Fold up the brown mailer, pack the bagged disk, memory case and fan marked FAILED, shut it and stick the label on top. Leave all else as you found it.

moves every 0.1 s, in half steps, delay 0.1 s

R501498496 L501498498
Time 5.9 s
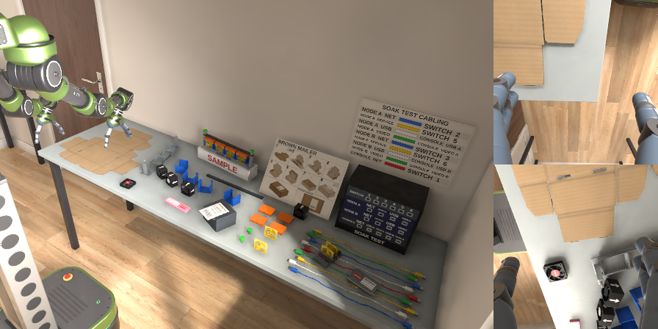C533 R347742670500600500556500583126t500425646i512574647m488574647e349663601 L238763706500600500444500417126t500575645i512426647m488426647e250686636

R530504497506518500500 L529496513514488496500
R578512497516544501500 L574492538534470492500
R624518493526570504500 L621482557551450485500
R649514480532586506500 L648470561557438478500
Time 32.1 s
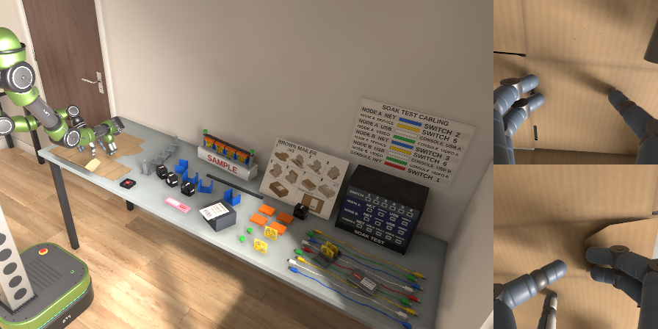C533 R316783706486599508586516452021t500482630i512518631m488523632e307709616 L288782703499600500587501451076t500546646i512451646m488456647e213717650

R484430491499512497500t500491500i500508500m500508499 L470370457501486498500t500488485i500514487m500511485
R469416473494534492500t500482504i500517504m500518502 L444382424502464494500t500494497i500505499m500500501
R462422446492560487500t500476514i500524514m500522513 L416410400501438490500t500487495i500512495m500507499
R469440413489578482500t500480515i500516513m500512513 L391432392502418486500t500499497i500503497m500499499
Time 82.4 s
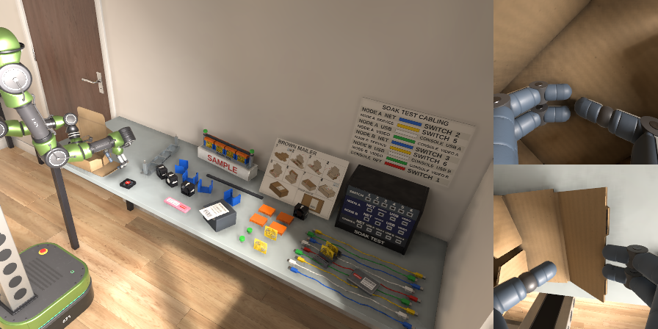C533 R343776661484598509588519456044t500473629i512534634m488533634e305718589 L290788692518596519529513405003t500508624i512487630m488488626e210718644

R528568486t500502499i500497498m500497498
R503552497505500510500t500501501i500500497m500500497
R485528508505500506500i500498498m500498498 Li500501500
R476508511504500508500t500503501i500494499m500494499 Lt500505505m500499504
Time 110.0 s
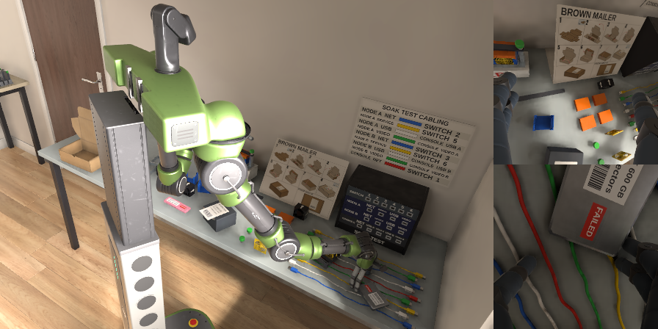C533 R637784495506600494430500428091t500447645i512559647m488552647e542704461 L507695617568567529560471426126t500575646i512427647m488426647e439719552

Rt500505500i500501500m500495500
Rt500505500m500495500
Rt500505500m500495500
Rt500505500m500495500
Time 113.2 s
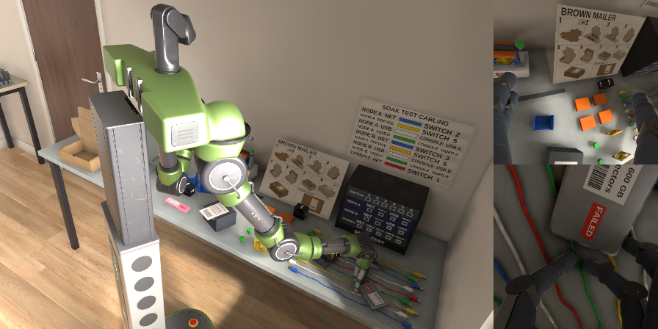C533 R637784495506600494430500428026t500493646i512559647m488514647e542704461 L507695617568567529560471426126t500575646i512427647m488426647e440719552

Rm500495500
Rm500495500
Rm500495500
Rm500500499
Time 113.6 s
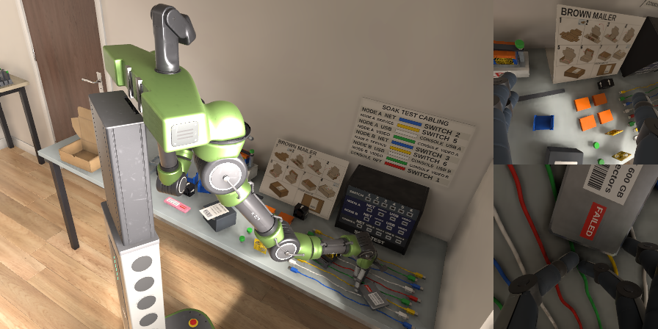C533 R637784495506600494430500428022t500495646i512559647m488508646e542704461 L507695617568567529560471426126t500575646i512427647m488426647e439719552

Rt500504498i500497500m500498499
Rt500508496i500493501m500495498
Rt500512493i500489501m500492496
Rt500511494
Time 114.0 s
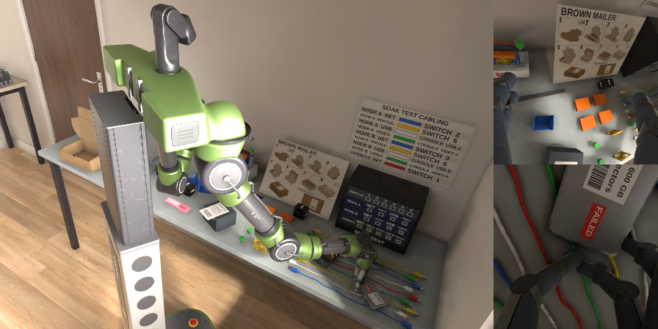C533 R637784495506600494430500428016t500498644i512556647m488506646e542704461 L507695617568567529560471426126t500575646i512427647m488426647e440719552

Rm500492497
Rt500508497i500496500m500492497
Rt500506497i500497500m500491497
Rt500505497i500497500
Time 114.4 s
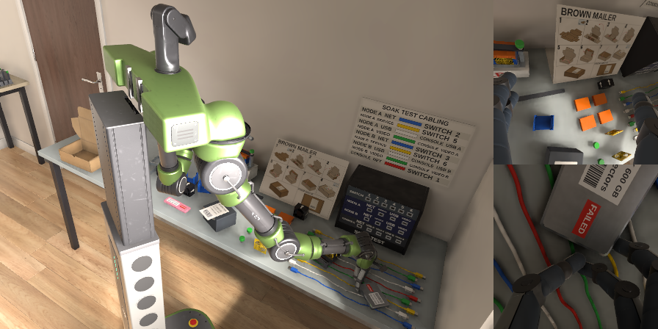C533 R637784495506600494430500428008t500502642i512549648m488507646e542704461 L507695617568567529560471426126t500575646i512427647m488426647e439719552

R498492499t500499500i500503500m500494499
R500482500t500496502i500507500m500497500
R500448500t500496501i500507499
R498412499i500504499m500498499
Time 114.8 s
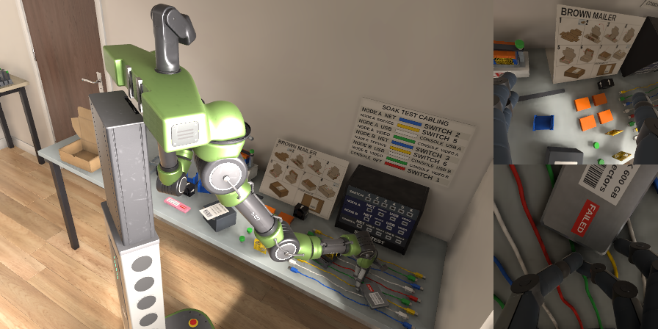C533 R637782495506600494430500428013t500498644i512552648m488506647e541704461 L507695617568567529560471426126t500575646i512427647m488426647e439719552

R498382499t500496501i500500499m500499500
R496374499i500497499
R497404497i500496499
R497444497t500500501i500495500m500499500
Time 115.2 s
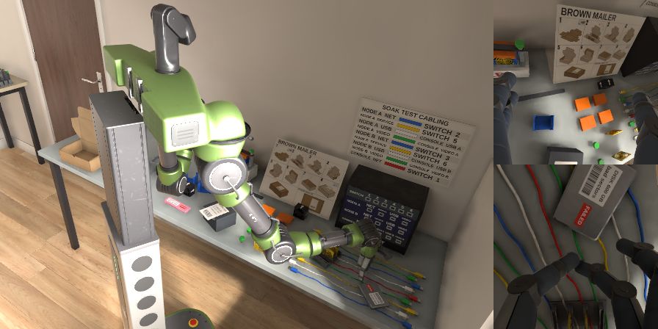C533 R637764495507600494430500428016t500495645i512551646m488505647e538706460 L507695617568567529560471426126t500575646i512427647m488426647e439719552

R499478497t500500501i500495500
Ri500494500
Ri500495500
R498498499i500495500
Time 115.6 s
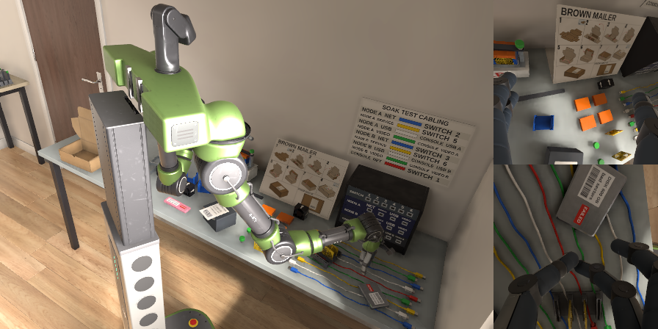C533 R637761495506600494430500428013t500495646i512545646m488505647e539706460 L507695617568567529560471426126t500575646i512427647m488426647e440719552

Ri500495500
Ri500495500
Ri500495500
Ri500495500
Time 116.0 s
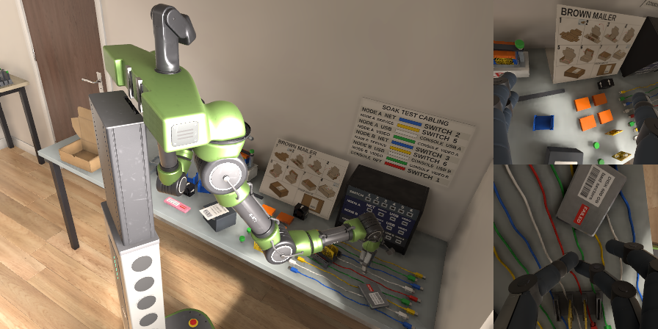C533 R637761495506600494430500428011t500495646i512541646m488505647e539706460 L507695617568567529560471426126t500575646i512427647m488426647e439719552

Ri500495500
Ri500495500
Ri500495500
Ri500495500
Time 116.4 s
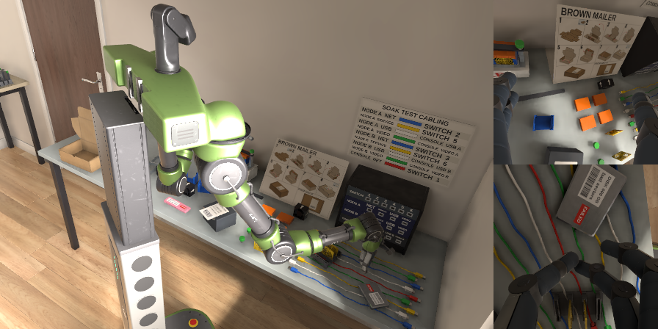C533 R637761495506600494430500428008t500495646i512535646m488505647e539706460 L507695617568567529560471426126t500575646i512427647m488426647e439719552

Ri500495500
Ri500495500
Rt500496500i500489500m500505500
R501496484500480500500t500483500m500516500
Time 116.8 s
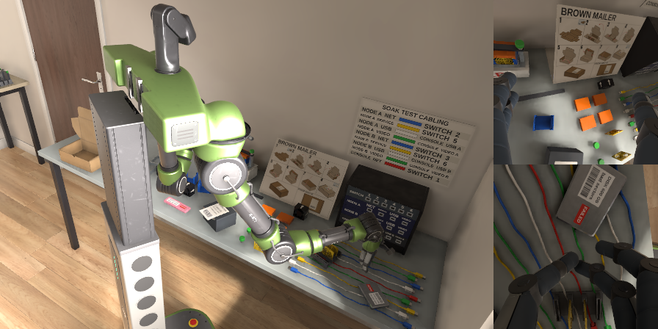C533 R637761495506600494430500428005t500494646i512528647m488505647e539706460 L507695617568567529560471426126t500575646i512427647m488426647e439719552

R504494466500454500500t500475500i500502500m500523500
R508492448502430501500t500472500i500514500m500525500
R510490442502414501500t500472500i500523500m500529500
R510490442502408501500t500472500i500526500m500530500
